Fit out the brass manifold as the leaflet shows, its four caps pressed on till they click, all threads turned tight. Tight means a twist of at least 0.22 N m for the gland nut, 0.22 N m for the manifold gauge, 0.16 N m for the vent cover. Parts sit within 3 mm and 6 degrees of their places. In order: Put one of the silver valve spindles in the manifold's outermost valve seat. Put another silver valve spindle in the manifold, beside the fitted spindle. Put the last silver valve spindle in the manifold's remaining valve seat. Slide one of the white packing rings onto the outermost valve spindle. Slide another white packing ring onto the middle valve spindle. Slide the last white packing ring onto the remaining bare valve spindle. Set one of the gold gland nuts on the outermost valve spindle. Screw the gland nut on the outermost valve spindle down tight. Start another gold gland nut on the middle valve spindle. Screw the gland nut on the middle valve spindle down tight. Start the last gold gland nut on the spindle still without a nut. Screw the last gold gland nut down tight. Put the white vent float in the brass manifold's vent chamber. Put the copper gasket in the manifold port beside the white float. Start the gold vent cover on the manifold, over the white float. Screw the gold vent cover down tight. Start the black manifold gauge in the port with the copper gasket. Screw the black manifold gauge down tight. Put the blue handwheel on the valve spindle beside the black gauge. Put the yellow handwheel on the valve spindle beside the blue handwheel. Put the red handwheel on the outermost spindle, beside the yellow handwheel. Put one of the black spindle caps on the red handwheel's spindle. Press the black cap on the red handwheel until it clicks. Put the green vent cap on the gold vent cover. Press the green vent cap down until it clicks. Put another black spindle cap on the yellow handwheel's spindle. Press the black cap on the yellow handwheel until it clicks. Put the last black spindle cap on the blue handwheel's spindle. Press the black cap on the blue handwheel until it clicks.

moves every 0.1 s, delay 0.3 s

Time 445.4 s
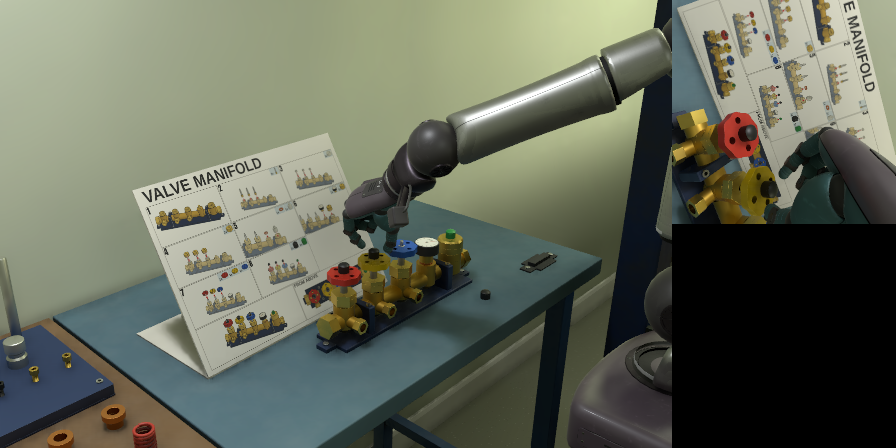C522 R516615521515593534408500539017t515525624i515570626m507543574r490540566l478539560e614530477

R502498503481500509500
R503498503483500508500
R505497501
R508496497
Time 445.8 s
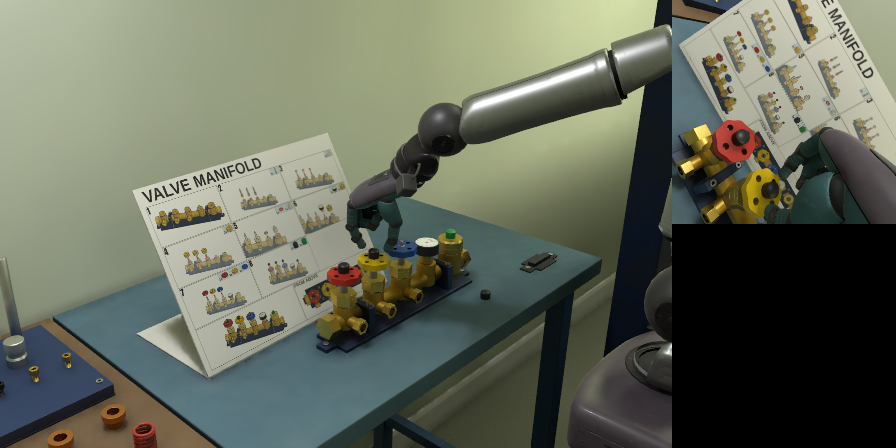C522 R516615522507599515408500539017t515525624i515570626m507543574r490540566l478539560e616530477

R512496494
R515498493
R512501495
R508503497
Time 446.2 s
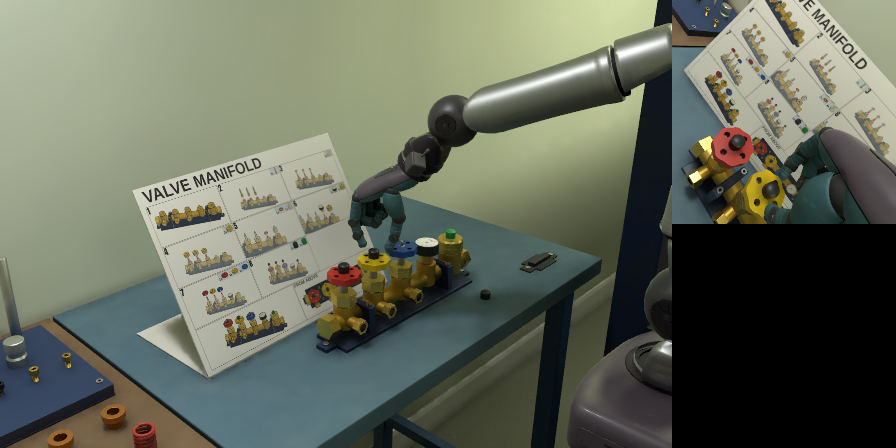C522 R517614521500600501408500539017t515525624i515570626m507543574r490540566l478539560e618530476

R505506499
R505509499i500498500
R505512499499500499500
R505513499i500496499
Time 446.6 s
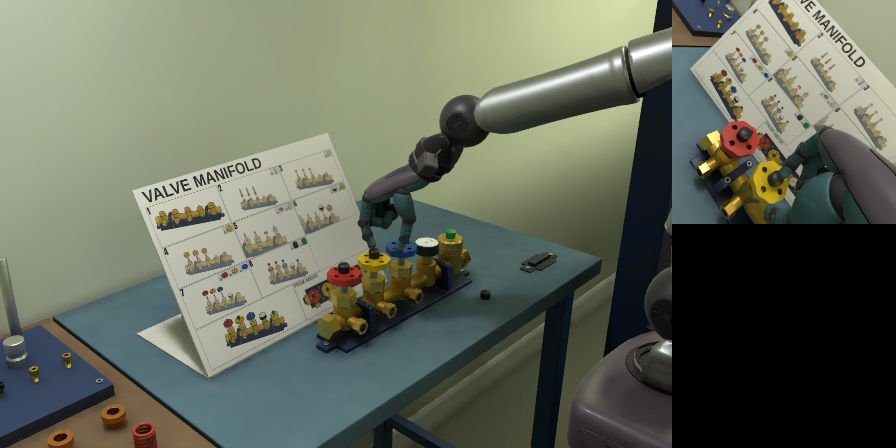C522 R520614520499600501408499539017t515525624i515571626m507543574r490540566l478539560e620530473

Ri500495499
Ri501492499
Ri501492499
Ri501491499
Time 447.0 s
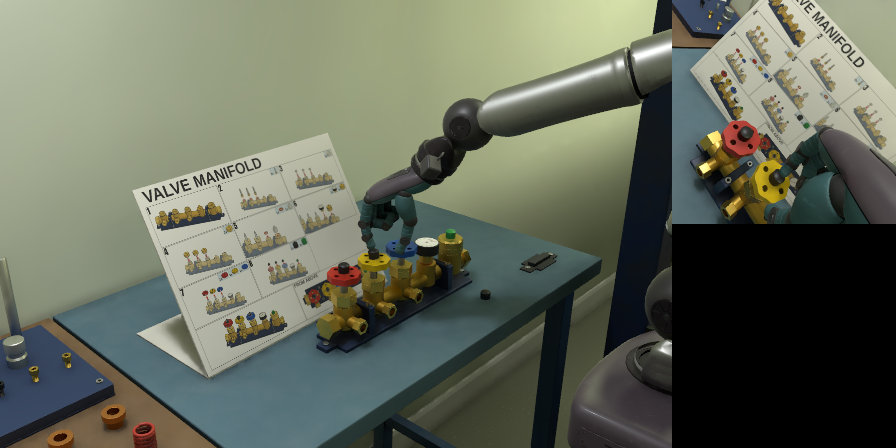C522 R521615520498600501408498539019t515525624i515574626m507543574r490540566l478539560e620530473

Ri501490499
R505507499i501489499
R505501499
R505493499i502488499
R504486500i502487498
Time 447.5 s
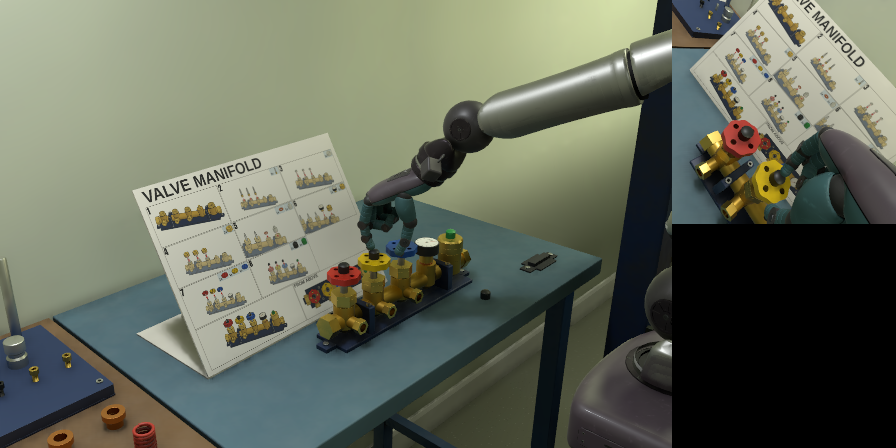C522 R520615520497600501408497539018t515525624i514573625m507543574r490540566l478539560e620530473

R504480500i502486498
R502479500i500501500
R501484500i499507501
R501490500i499508501
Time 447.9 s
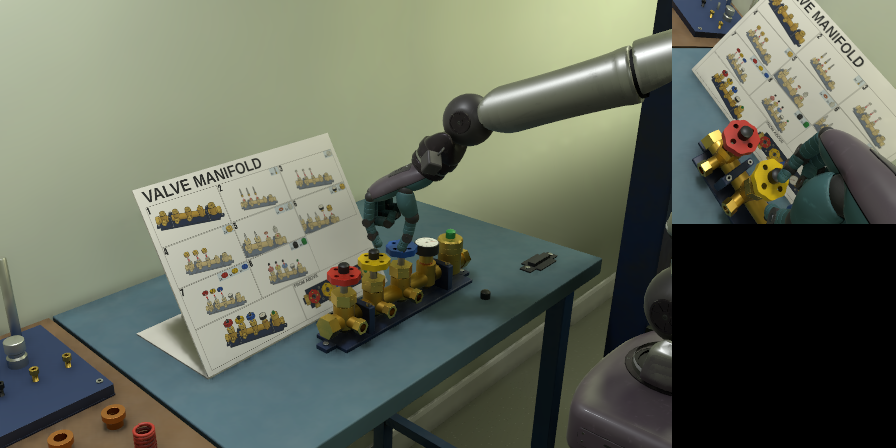C522 R521611520500600500408500539012t515525624i516561624m507543574r490540566l478539560e621530471

hold
hold
hold
hold
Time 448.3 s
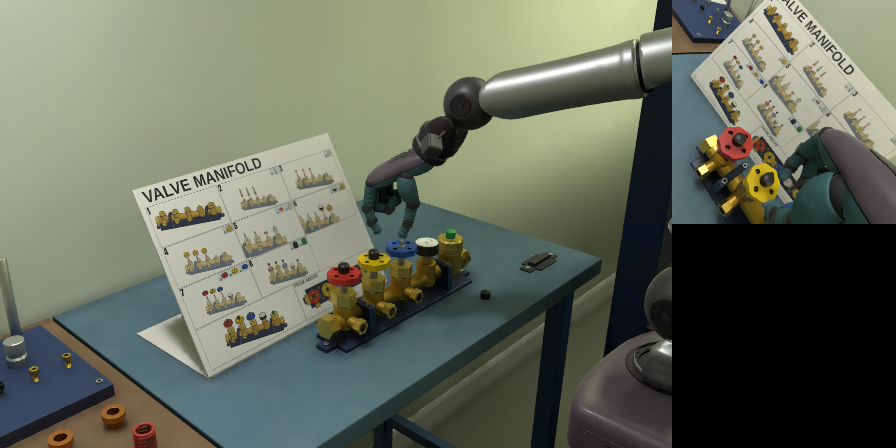C522 R521607519500600500408500539016t515525624i515568625m507543574r490540566l478539560e622530470

Rt500497500i500504501m499500502
Rt500487502i500515502m499501516
Rt500475501i503523501m498519538
Rt500473499i507528498m499551545
Rt500476497m500558530
Ri505511498m502536510
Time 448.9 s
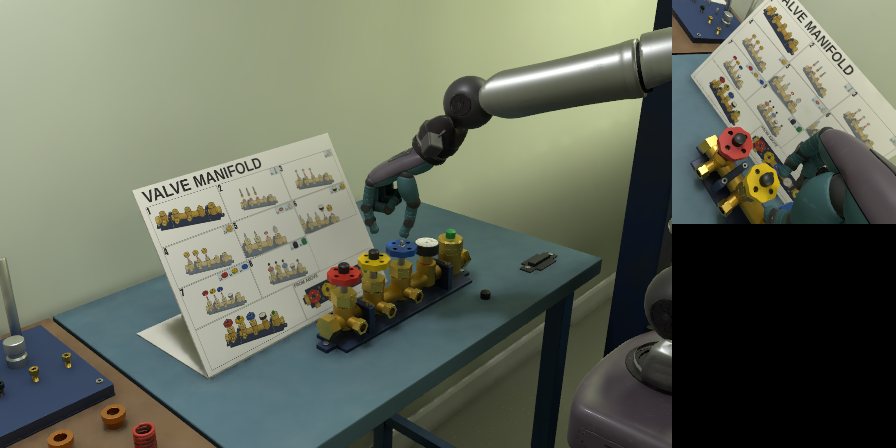C522 R521607519500600500408500539023t515520625i515575627m506543580r490540566l478539560e622530470

Ri502505499m502518500
hold
hold
Rm500501500
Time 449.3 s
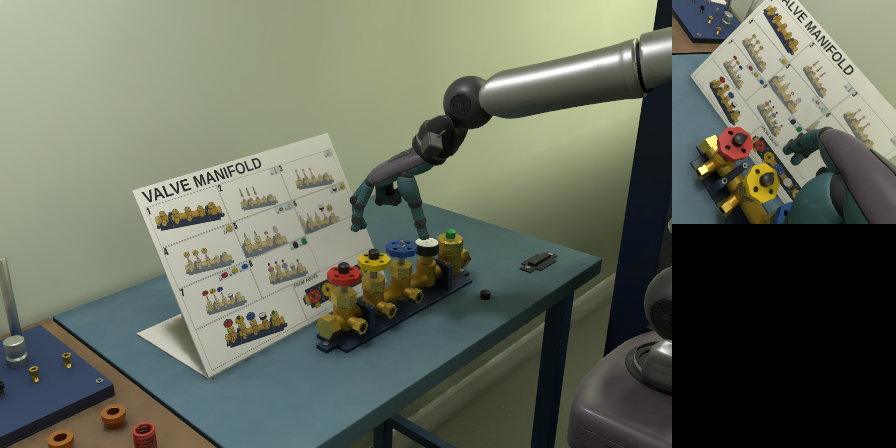C522 R521607519500600500408500539096t515489624i522603625m505599626r490540566l478539560e622530470

Rt500506501i500497501m500496500
Rt500517501i500489501m500488500
Ri500488501m500488500
Rt500512500i501489500m500488500
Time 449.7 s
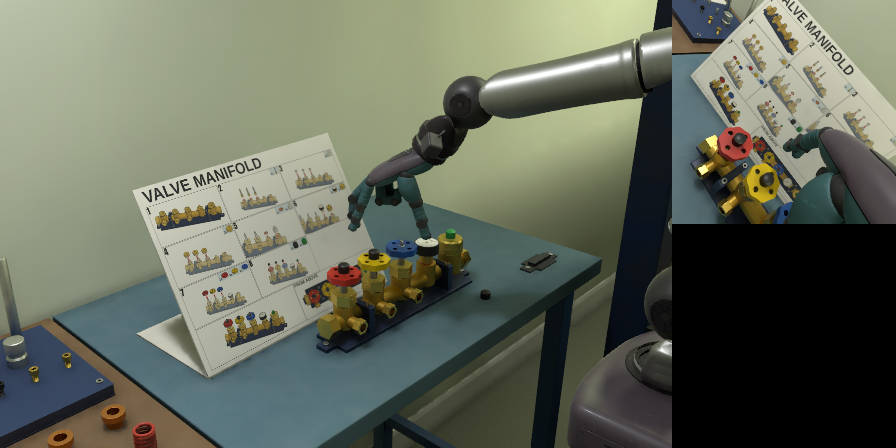C522 R521607519500600500408500539096t515489623i523605625m507605625r490540566l478539560e622530470

Rt500514500i501490500m500488500
Rt500515500i500489500m500488500
Rt500514500i500490500m500488500
Rt500510500i500489500m500488500
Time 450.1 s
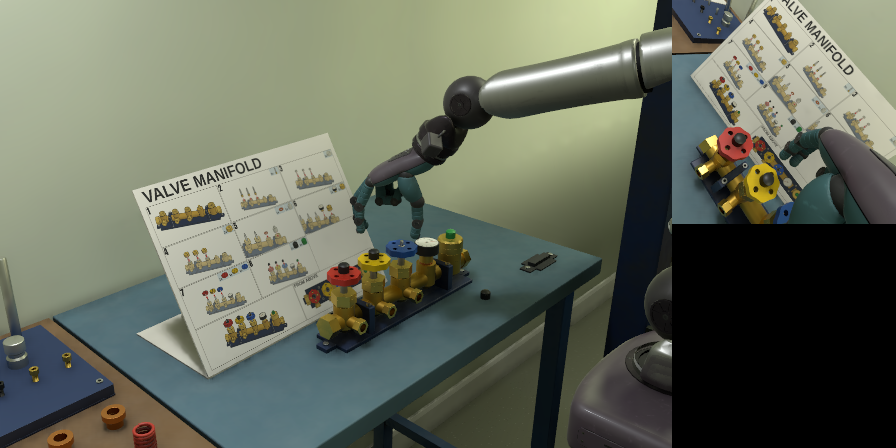C522 R521607519500600500408500539065t515509624i524589626m506589625r490540566l478539560e622530470

Rt500501500i500488500m500488500
Rt500501500i500494500m500495500
Rt500498500m499500500
Rt500505499i500498499m500499499r500500499l500500499
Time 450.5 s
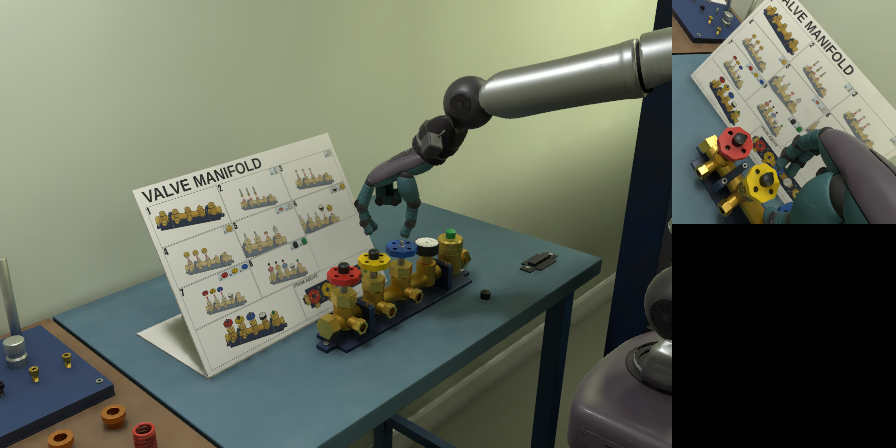C522 R521607519500600500408500539036t515522624i524574626m506573625r490540566l478539560e622530470

Rt500499500m500499500r499500500l501500500
Rt500503500i500497500m500497500r500500499l500500499
Rt501507499i499495500m500496500r500500497l500501498
Rt500501500i500499500m500499500r500500501l500500501
Rt500499500i500501500
Rr500500502
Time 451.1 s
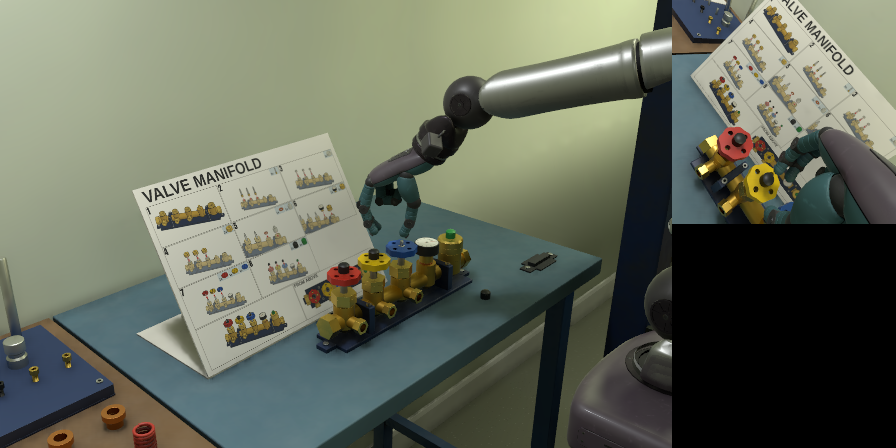C522 R521607519500600500408500539030t515524624i524569625m506569625r490540565l479539559e622530470

hold
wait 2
R509500502499499501500
R518501505499498501500
R530503509498497500500
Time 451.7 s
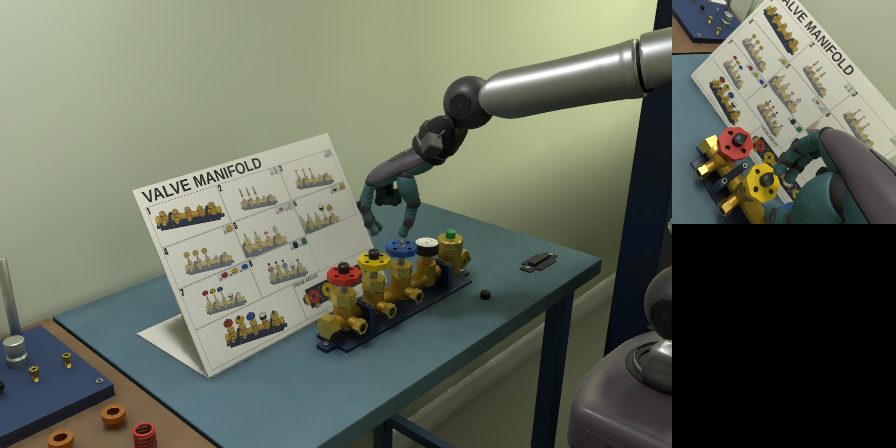C522 R521607519500600500408500539029t515525624i524569625m506569625r490540566l478539560e622530470

R539505512497496500500
R546508515496496500500
R552511518495496500500
R553518519496496500500
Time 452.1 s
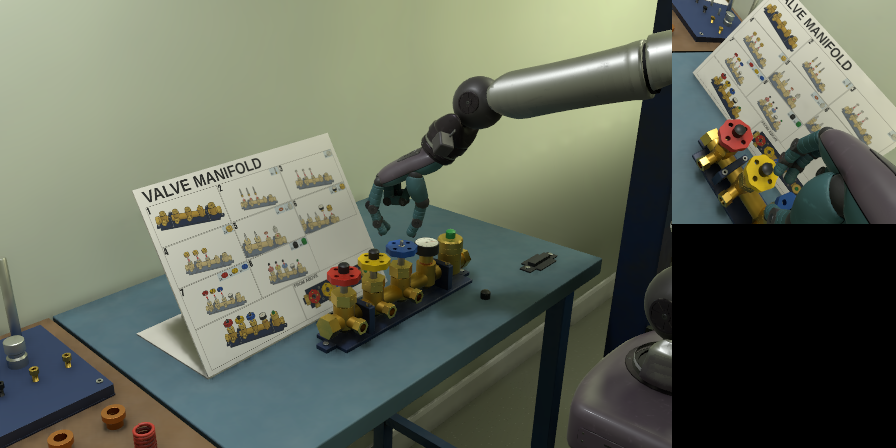C522 R528608521500600499407500536029t515525624i524569625m506569625r490540566l478539560e624530466

R551525520497498500500
R547533519500501500500
R543539520502504500500
R538542520503505500500
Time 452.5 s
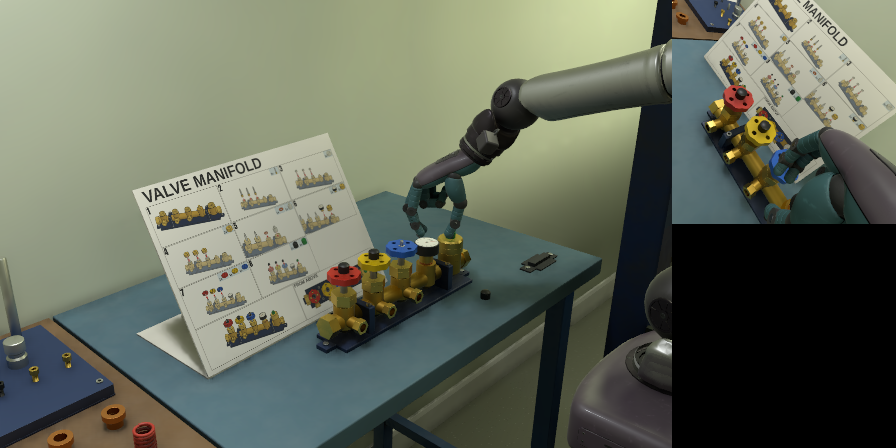C522 R545613527500600494405502532029t515525624i524569625m506569625r490540566l478539560e626530462

R532543521504506500500
R526540521504506499500
R520535519504506499500
R515528516503505499500
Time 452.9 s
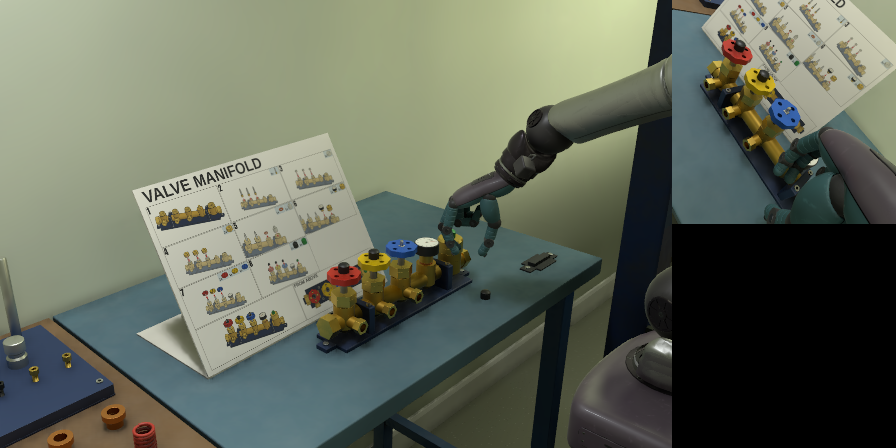C522 R560626534499600495407501536029t515525624i524569625m506569625r490540566l478539560e624530465

R511522513502504499500
R507514509
hold
hold
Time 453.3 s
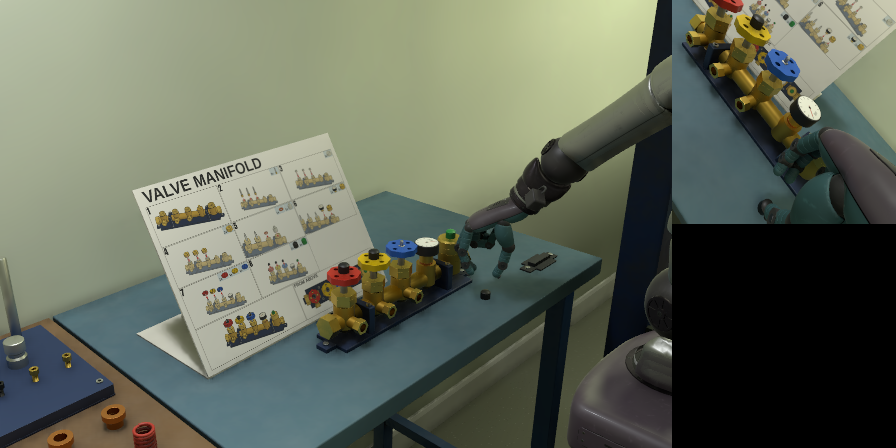C522 R566638541499600499409500542029t515525624i524569625m506569625r490540566l478539560e621530472

hold
hold
hold
hold
R500500499
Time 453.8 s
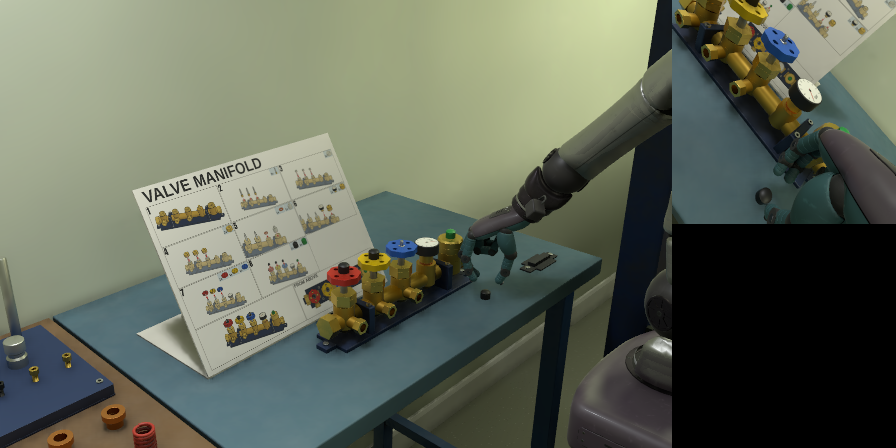C522 R567641543500600500410500543029t515525624i524569625m506569625r490540566l478539560e620530474

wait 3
R500508500
R499516500
R499520500
R500518500
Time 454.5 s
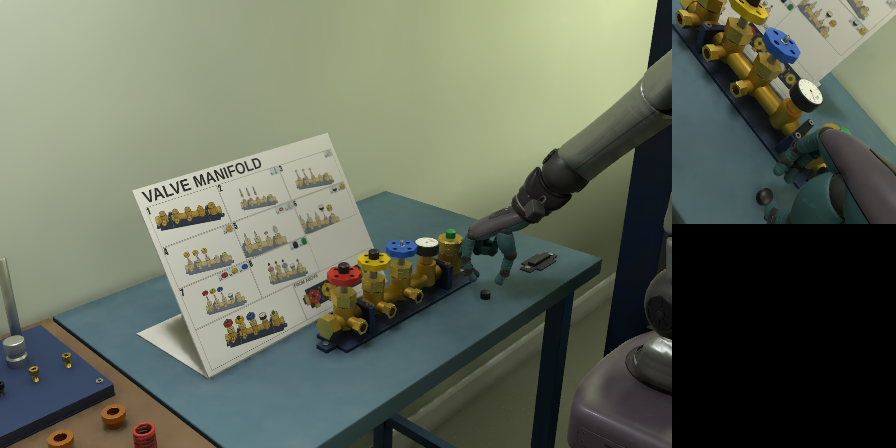C522 R567641542500600500410500543029t515525624i524569625m506569625r490540566l478539560e620530474

R501512500
hold
hold
hold
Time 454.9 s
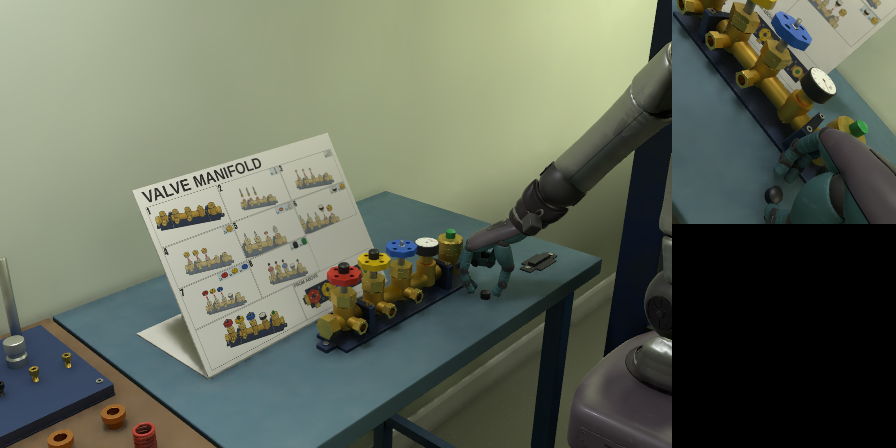C522 R567648542500600500410500543029t515525624i524569625m506569625r490540566l478539560e617530480

Rt500504500i500496500m500496500
hold
Ri500495500m500495500
Rt500503500i500495500m500495500
Ri500495500m500495500
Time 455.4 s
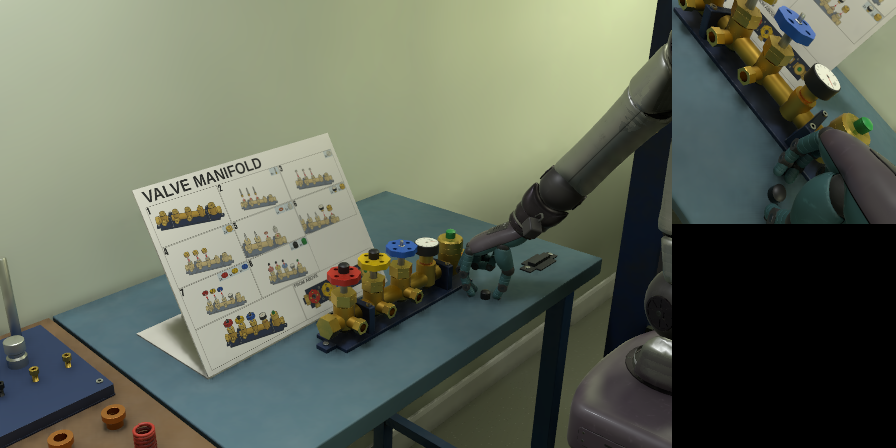C522 R567648542500600500410500543027t515525624i524568625m506568625r490540566l478539560e617530481

Rt500503500i500495500m500495500
Rt500503500i500495500m500495500
Rt499503500i500495500m500495500
Rt499499500m500501500
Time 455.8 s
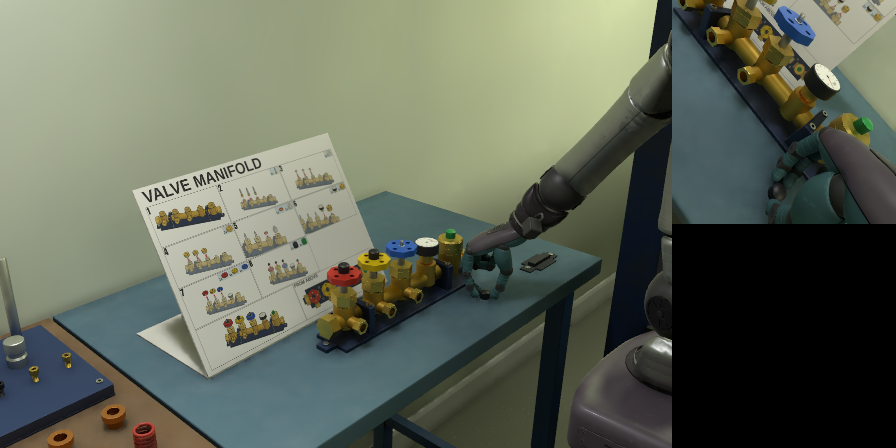C522 R567648542500600500410500543016t515530624i524561625m506561625r490540566l478539560e617530481

Rt500504499i500499499m500499499r500500499l500500499
Rt501509498i499498499m500497498r500500497l501500498
Ri499498499l501500497
R501498500t501508498i499496499m500495499r500500497
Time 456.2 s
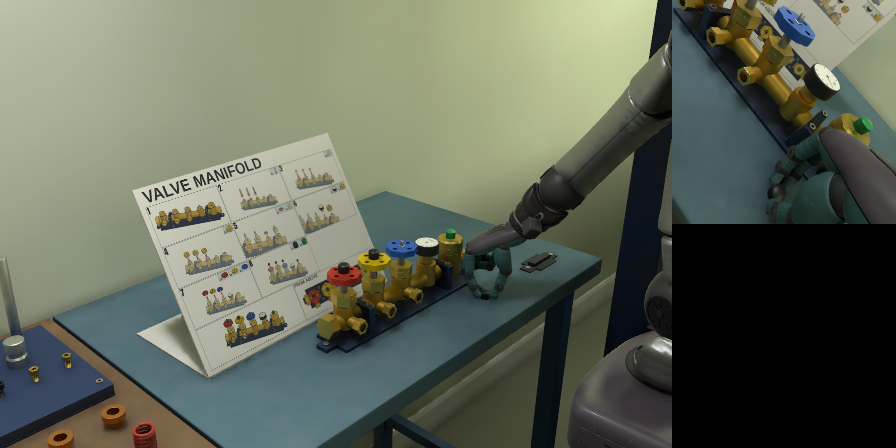C522 R567648542500600500410500543013t515529624i524557626m506558626r490540566l478539560e617530481

R501492500m500495498r500500497l501500497
R500483499i499495498r500500497
R498472496501501501500t501508498r500500497l501501498
R495464492501502501500r500500497l500500498
